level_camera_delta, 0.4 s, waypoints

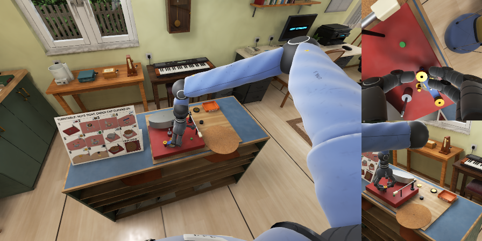R -9 727 537, -4 100 1, -32 -1 -95, 27, tips 0 -26 158, 15 24 160, -15 24 160. Base. Head -7 46. Camera 1680, 0 72 69, 100 0 0

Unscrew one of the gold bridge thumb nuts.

R500500501497584501501t500499500i500500500m500500500 B500500500
